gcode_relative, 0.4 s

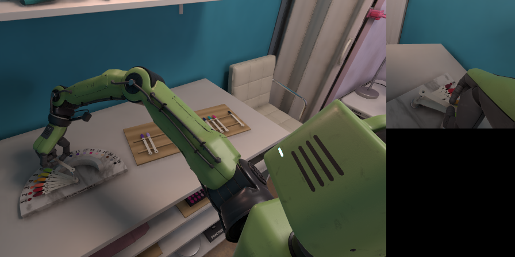R 511 -532 81, 1 0 -100, 76 65 1, 0, tips 18 35 106, 19 56 108, 7 43 70, -10 40 63. Base. Camera 264 67 659, -26 -72 -64, -95 31 4

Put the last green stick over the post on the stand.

G91 G1 X2.4 Y2.0 Z-4.9 A-0.3 B-0.2 C-0.8 S0.0
